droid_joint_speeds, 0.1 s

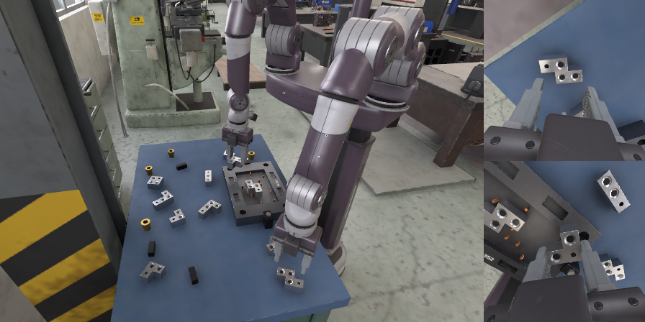R joints -10 22 60 98 44 -1 -54, 313 -145 99, 0 -1 -100, 36 -93 1, 43. L joints 7 57 22 80 1 21 11, 482 238 76, 0 -1 -100, 32 -95 1, 56. Torso joints 837. Base. Camera 849 442 649, -56 -59 -58, -73 68 2

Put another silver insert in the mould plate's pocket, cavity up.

[-1.04, 0.56, -0.72, 0.17, 1.15, -0.02, 1.53, 0.65, 0.13, 0.42, -0.12, -0.40, -0.03, 0.13, 0.56, 0.40, 0.017, 0.000, 0.000, 0.00]
